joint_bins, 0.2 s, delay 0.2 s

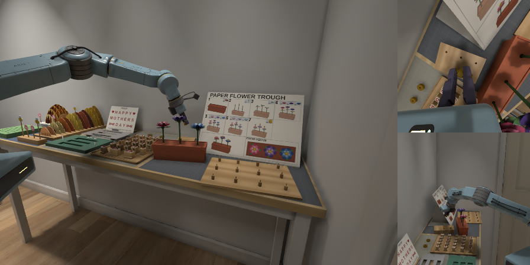R joints -45 69 -61 66 -98 -58 -4, 759 232 914, 44 4 -89, 8 -100 0, 12. Torso joints 507. Camera 538 -556 1084, 33 91 -26, 94 -34 2

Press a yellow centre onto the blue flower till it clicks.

132 119 120 136 133 120 122 1 129
